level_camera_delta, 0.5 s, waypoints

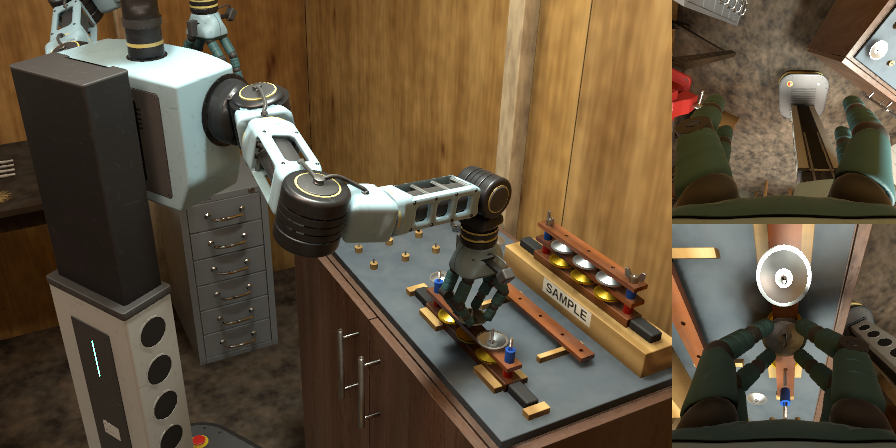R 211 737 1038, 0 100 0, -91 0 -40, 20, tips 19 -17 131, 19 19 131, -19 18 131, -19 -17 131. L -287 498 1615, 0 100 0, 81 0 -59, 112, tips 19 66 131, 19 -66 131, -19 -66 131, -19 66 131. Base. Camera 831, -1 48 88, 100 2 0

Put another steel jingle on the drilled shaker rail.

R499506500500500500499t499495500i500502499m500502499r500497499 L500500500500500500500 B500500500
